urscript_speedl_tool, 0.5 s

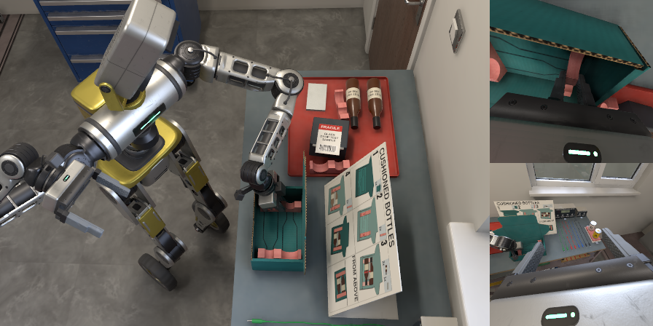R -343 903 447, 84 40 -37, -24 -34 -91, 110. L 12 1396 693, 36 93 -2, 5 0 100, 21. Base. Camera 1438, -6 85 52, 100 7 0

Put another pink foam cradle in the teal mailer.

speedl(in_tool([0.000, 0.000, 0.000, 0.00, 0.00, 0.00]), a=5) # right
rq_move(0) # right
speedl(in_tool([0.001, 0.000, 0.005, 0.00, 0.00, 0.00]), a=5) # left
rq_move(176) # left
set_base([0.000, 0.000, 0.000])
